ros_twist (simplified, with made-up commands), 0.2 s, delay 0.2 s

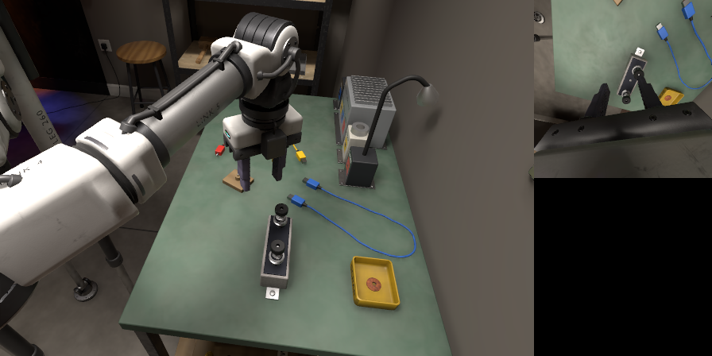R 651 140 1032, 1 0 -100, 68 73 1, 50. Base. Camera 782 -234 1408, -22 69 -69, 94 35 4

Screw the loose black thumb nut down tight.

twist: {linear: {x: -0.001, y: -0.002, z: 0.005}, angular: {x: 0.00, y: 0.00, z: 0.00}}
gripper: {position: 0.050}
cmd_vel: {linear: {x: 0.000, y: 0.000}, angular: {z: 0.00}}
